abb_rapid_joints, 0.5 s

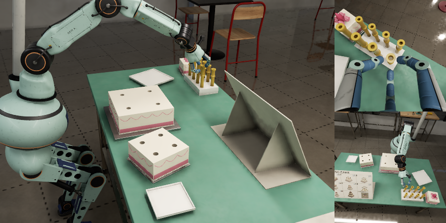R joints 19 39 70 48 39 47, 705 -140 160, 58 24 -78, -3 -95 -31, 35, tips 0 -25 147, 22 13 146, -22 13 146. Torso joints 153. Base. Camera -190 -1422 779, 42 76 -50, 88 -47 1
MoveAbsJ [19.3,38.8,70.1,48.0,38.6,46.9], vmax, fine, tool0;
g_MoveTo 34.5;
Set_thumb [0.0,-25.4,146.6];
Set_index [21.8,12.8,146.3];
Set_middle [-21.5,12.8,146.4];
Set_torso [153.2];
Set_base [0.0,0.0,0.0];

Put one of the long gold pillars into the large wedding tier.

MoveAbsJ [18.4,42.2,67.8,48.8,37.0,46.3], vmax, fine, tool0;
g_MoveTo 34.6;
Set_thumb [0.0,-25.8,146.9];
Set_index [22.1,13.0,146.4];
Set_middle [-21.8,13.1,146.5];
